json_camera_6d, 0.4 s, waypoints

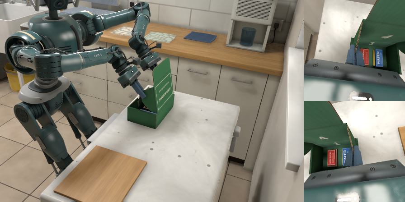R -37 -27 1237, 58 79 20, -31 44 -84, 2. L 47 -111 1404, 57 82 8, -51 43 -75, 2. Base. Camera 748, 5 -87 -50
{"right": {"position": [-0.037, -0.027, 1.237], "rotation": [0.749, -0.431, -0.503, -0.312, 0.440, -0.842], "gripper": 0.002}, "left": {"position": [0.047, -0.111, 1.404], "rotation": [0.641, -0.389, -0.662, -0.510, 0.429, -0.746], "gripper": 0.002}, "base": [0.000, 0.000, 0.000]}

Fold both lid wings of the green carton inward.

{"right": {"position": [-0.039, -0.011, 1.263], "rotation": [0.487, -0.582, -0.651, -0.475, 0.449, -0.757], "gripper": 0.000}, "left": {"position": [0.037, -0.083, 1.408], "rotation": [0.507, -0.669, -0.544, -0.344, 0.422, -0.839], "gripper": 0.000}, "base": [0.000, 0.000, 0.000]}
